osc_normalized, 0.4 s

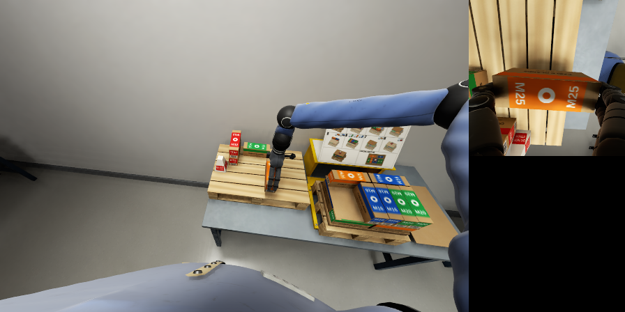R 677 -86 246, 1 0 -100, -100 -6 -1, 152, tips 0 -100 171, 15 98 173, -15 98 173. Base. Camera 135 11 994, 63 13 -77, 20 -98 0

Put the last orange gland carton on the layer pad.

[-0.127, -0.502, 0.219, 0.000, 0.000, 0.000, -1.00, 0.000, 0.000, 0.000, 0.000, 0.000, 0.000, 0.000, 0.000, 0.000, 0.000, 0.000, 0.000]
